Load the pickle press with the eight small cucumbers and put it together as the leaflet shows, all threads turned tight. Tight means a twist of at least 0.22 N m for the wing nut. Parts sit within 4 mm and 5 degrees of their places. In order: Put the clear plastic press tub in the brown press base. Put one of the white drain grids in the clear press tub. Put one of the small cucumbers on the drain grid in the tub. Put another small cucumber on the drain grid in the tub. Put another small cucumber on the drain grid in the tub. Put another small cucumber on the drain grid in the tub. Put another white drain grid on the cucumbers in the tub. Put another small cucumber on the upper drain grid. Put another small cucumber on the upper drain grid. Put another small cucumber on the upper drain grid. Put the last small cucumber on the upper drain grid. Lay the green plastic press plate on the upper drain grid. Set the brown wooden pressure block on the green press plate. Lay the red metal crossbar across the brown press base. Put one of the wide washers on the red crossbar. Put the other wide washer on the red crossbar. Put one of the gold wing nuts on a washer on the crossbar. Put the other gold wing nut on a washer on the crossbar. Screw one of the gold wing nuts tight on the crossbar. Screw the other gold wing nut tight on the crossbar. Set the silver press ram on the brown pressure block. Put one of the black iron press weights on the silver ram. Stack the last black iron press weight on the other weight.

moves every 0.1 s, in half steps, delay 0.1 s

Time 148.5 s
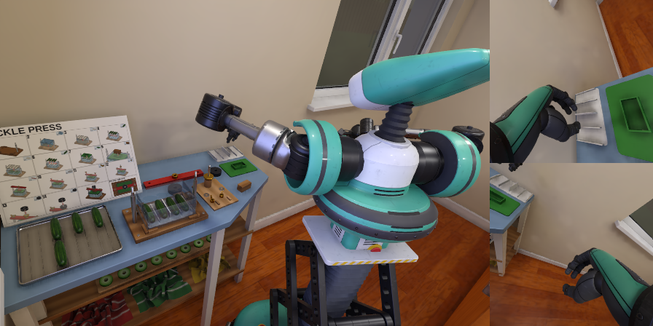C531 R622644518500600500467500594018t515530625i524563625m506563626r490540566l479539560e712585469 L506655547475596515450500413021t515471624i524435625m506435625r490460566l479461560e490582442

L479520521500538502500
L479520521500540502500
L483518519502538500500
L487520515502532500500
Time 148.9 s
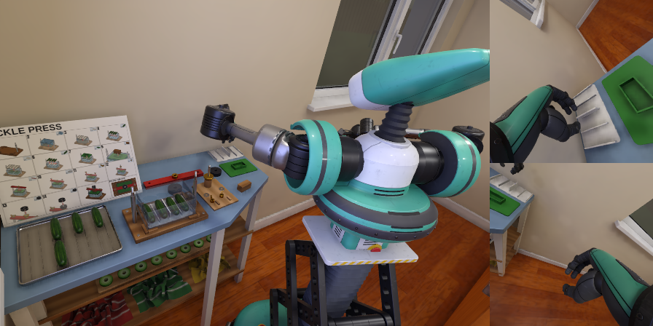C531 R622644518500600500467500594018t515530625i524563625m506563626r490540566l479539560e712585469 L502660552479595521428500431021t515471624i524435625m506435625r490460566l479461560e493591446

L490530509502518502500
L494536506
L496524504
L498508502500500500500
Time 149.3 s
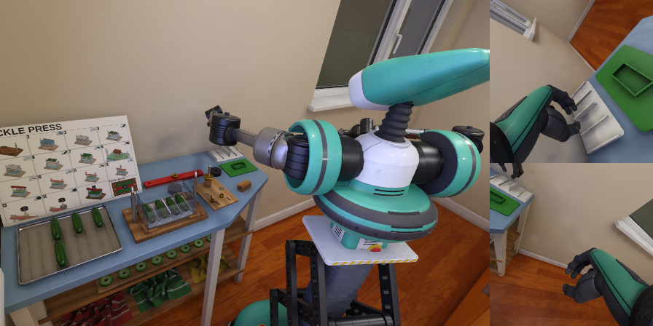C531 R622644518500600500467500594018t515530625i524563625m506563626r490540566l479539560e712585469 L500666555482595525419500442021t515471624i524435625m506435625r490460566l479461560e499598451

hold
hold
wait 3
L500498500
L500496500
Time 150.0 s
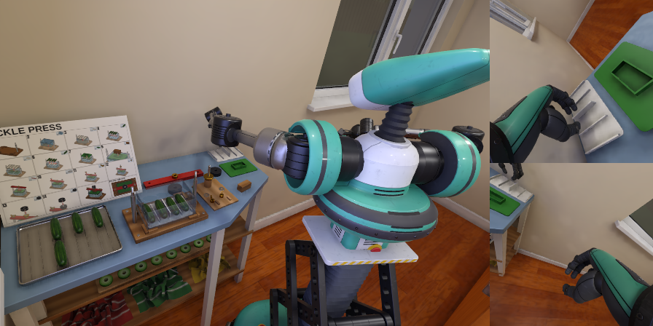C531 R622644518500600500467500594018t515530625i524563625m506563626r490540566l479539560e712585469 L500667555482595525419500442021t515471624i524435625m506435625r490460566l479461560e500599452

hold
hold
hold
L508510504
L517522509
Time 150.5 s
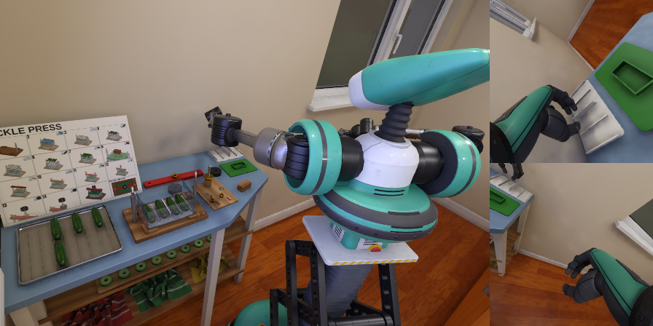C531 R622644518500600500467500594018t515530625i524563625m506563626r490540566l479539560e712585469 L500666555482595525419500442021t515471624i524435625m506435625r490460566l479461560e500599452

L521530511
L519534509
L512534505
L504528502
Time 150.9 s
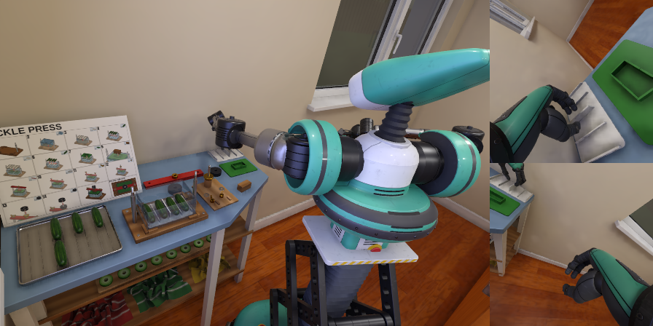C531 R623644518500600500467500594018t515530625i524563625m506563626r490540566l479539560e712585469 L503672557482595525419500442021t515471624i524435625m506435625r490460566l479461560e504602455

L500516498
L500504498500502500500
hold
Lt500498500i500502500m500502500
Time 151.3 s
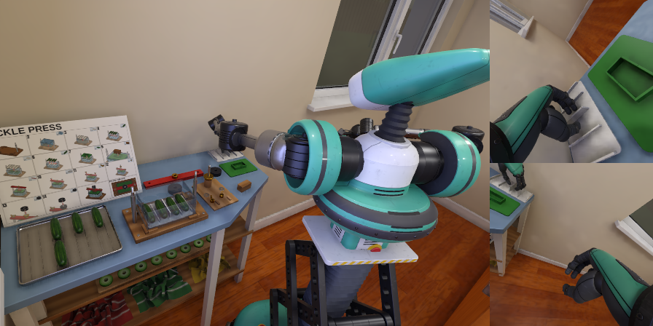C531 R622644518500600500467500594018t515530625i524563625m506563626r490540566l479539560e712585469 L504676557482595525418500442021t515471624i524435625m506435625r490460566l479461560e506605456

Lt500496500i500504500m500504500
hold
Lt500496500i500504500m500504500
Lt500497500i500504500m500504500
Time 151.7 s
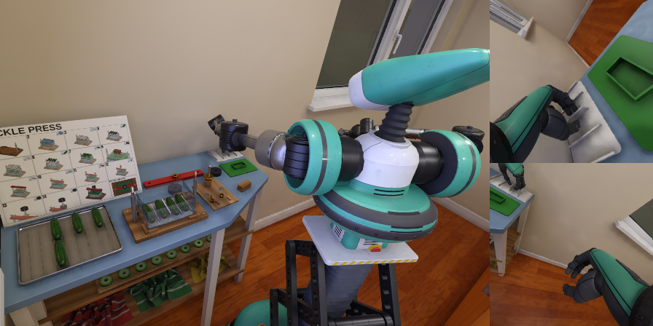C531 R622644518500600500467500594018t515530625i524563625m506563626r490540566l479539560e712585469 L504676557482595525418500443014t515468624i524439625m506438625r490460566l479461560e506605456

L500498500t500497500i500504500m500504500
Lt500497500i500504500m500504500
Lt500496500i500504500m500504500
Li500505500m500504500
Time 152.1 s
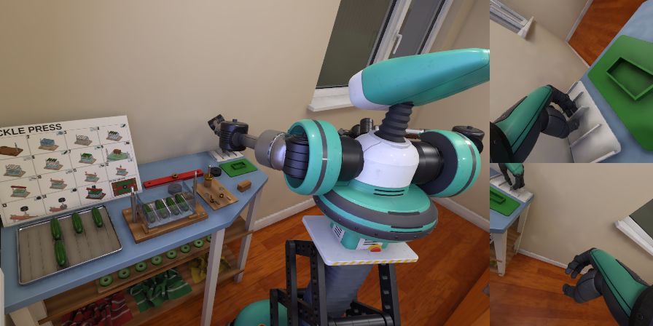C531 R622644518500600500467500594018t515530625i524563625m506563626r490540566l479539560e712585469 L504676557482595525418500443007t516465624i524443625m506443625r490460566l479461560e506605456

Lt499496500i500505500m500505500
Lt499500500i500501500m500503500
Lt500495498i499501499m500501499r500500499
Lt501490496i499503498m500502498r500500497l501500497
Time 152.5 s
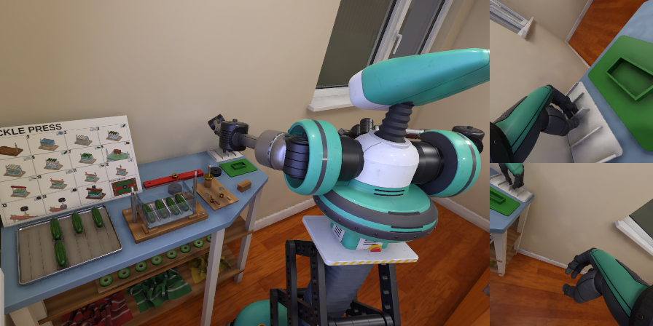C531 R622644518500600500467500594018t515530625i524563625m506563626r490540566l479539560e712585469 L504676557482595525418500443002t515463625i524447626m506447626r490460566l479461560e506604456

hold
Lt501492498i499504499m499504499r500500497
Lm499504498r500500497l501500497
hold
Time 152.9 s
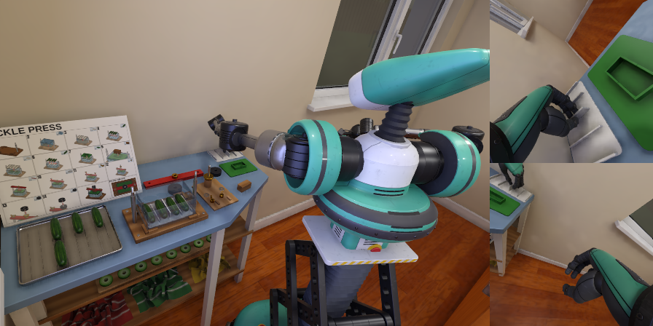C531 R622644518500600500467500594018t515530625i524563625m506563626r490540566l479539560e712585469 L504676557482595525418500443000t515461624i524446625m506446625r491460563l479461557e506605456

Lr500500497
Lr499500497l500500498
hold
Lr500499497l500499498
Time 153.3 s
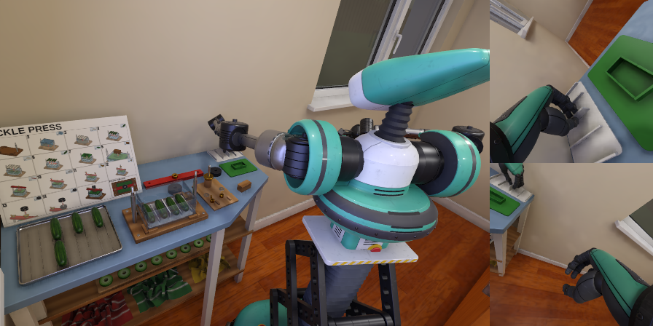C531 R622644518500600500467500594018t515530625i524563625m506563626r490540566l479539560e712585469 L504676557482595525418500443000t515461624i524446626m506446625r490460559l479461553e506604456

hold
hold
L500478500r499499499l500499499
L500454500e478468493
L498430500
